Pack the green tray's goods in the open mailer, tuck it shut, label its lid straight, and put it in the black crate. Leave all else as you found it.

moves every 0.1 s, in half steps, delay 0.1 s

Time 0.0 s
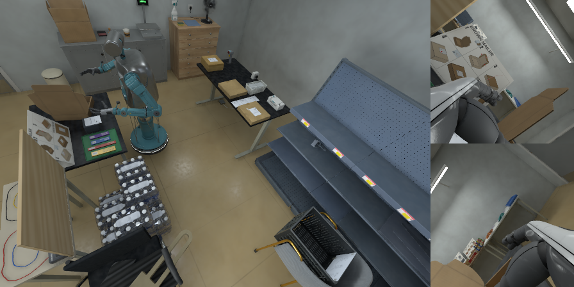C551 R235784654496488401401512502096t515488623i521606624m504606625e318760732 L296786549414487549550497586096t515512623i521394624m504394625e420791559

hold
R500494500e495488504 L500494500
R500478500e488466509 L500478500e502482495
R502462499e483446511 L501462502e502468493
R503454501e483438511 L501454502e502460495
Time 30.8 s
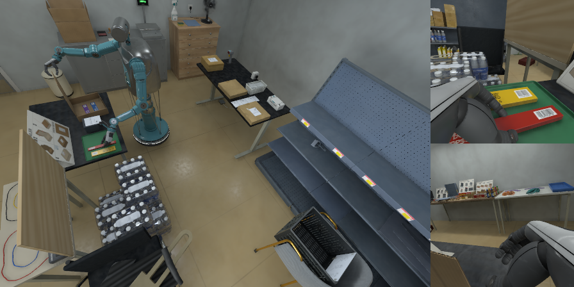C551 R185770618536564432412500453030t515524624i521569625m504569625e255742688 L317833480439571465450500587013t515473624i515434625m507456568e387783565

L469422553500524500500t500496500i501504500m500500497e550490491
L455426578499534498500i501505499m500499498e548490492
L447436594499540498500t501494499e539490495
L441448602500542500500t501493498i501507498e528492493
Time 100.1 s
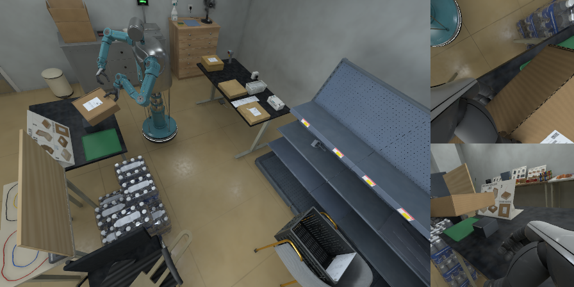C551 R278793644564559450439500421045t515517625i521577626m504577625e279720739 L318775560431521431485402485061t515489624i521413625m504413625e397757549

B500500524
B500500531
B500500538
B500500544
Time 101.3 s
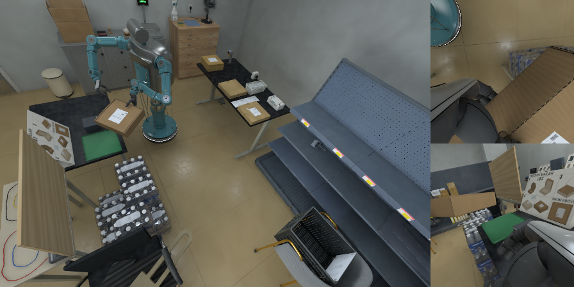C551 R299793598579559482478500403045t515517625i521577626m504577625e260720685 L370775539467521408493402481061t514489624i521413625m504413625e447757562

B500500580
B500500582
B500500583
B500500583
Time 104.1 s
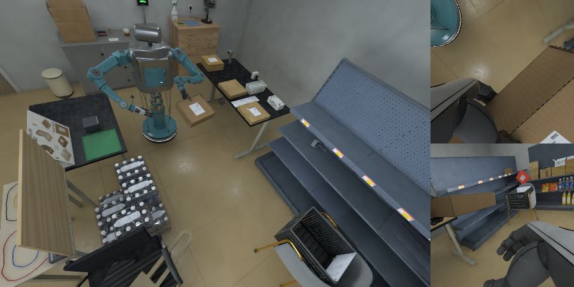C551 R405793553556559559572500431045t515517625i521577626m504577625e311720563 L493775584562521424513402484061t515488625i521413625m504412625e511757661

Lt502468493 B510505499
B515507499
B521509499
Li500524498m500511499 B526512499
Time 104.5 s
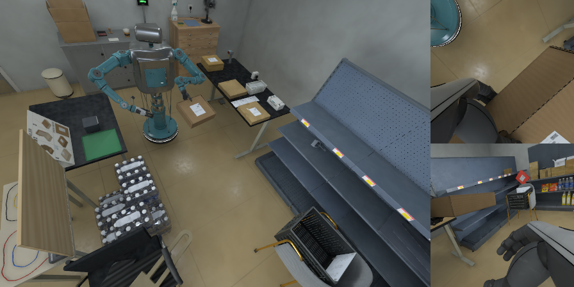C551 R408793550556559558572500431045t515517625i521577626m504577625e314720561 L496775581562521424513402484061t515488625i521413625m504412625e515757658

B531514499
B535516498
B539518498
B544520498
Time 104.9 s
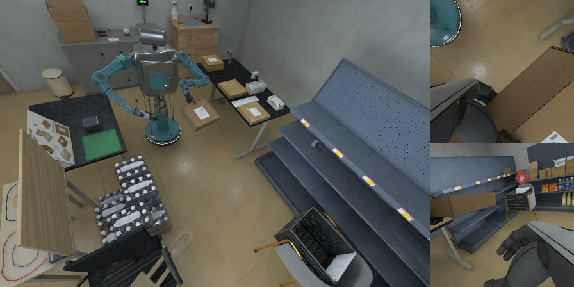C551 R418793540556559558572500430045t515517625i521577626m504577625e324720551 L506775571562521424513402484061t515488625i522413625m504412625e525757648

Lt502467492i499525497 B548521498
B551523497
B554525497
B557526497
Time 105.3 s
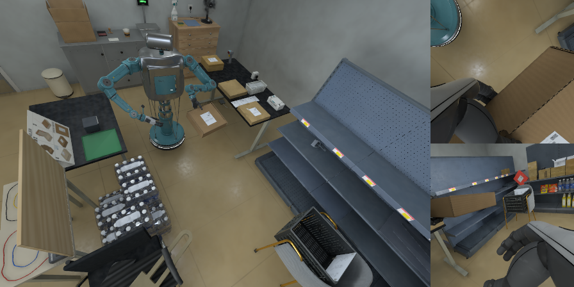C551 R434793525557559558571500430045t515517625i521577626m504577625e340720537 L523775554561521424513402484061t515488625i521413625m504412625e542757632

B560527497
B562528497
B564529497
Lt502468493 B565529497
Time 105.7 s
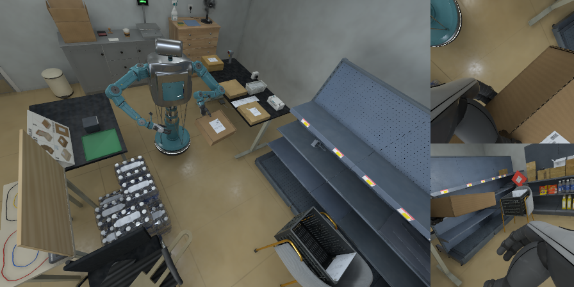C551 R455793505557559557571500429045t515517625i521577626m504577625e361720518 L543775534560521423513402484061t515488624i521413625m504412625e564757611

B566529497
B566530497
B566530497
B565530497
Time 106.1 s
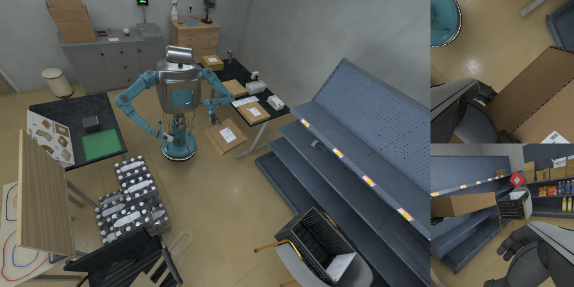C551 R477793483558559557570500429045t515517625i521577626m504577625e383720497 L566775511560521422512402484061t515488624i521413625m504412625e587757588

Lt502469493i499524497 B564529497
B563528497
B562527497
B559527497
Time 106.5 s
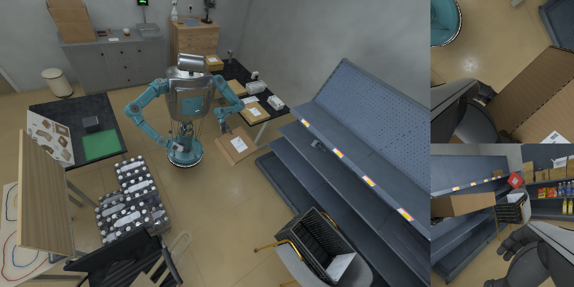C551 R499793462558559556569500428045t515517625i521577626m504577625e405720476 L588775489559521422512402483061t515488624i521413625m504412625e610757565

B556526497
B553524497
B550522497
B547521498
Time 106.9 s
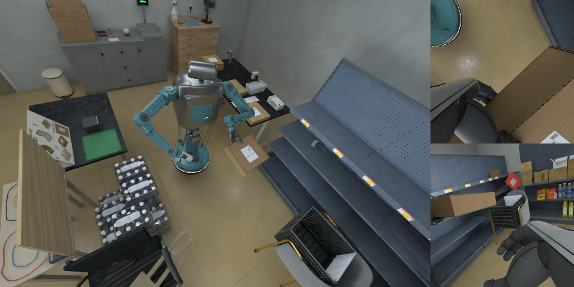C551 R518793442559559556569500427045t515517625i521577626m504577625e424720458 L607775469558521421512402483061t515488624i521413625m504412625e629757545

B543519498
Lt502470494i500523498m500511499 B538517498
B533515498
B528513499
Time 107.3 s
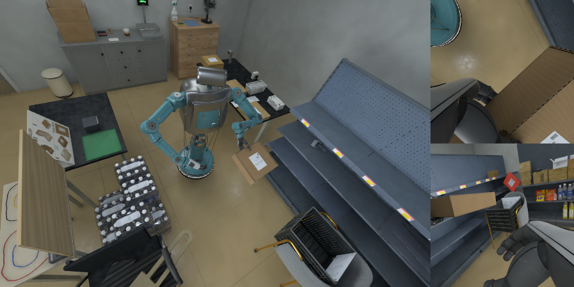C551 R532793427559559555568500427045t515517625i521577626m504577625e438720443 L621775453558521421512402483061t515488624i521413625m504412625e644757529

B524511499
B519509499
Lt502469493i499524497 B513506499
B508504500
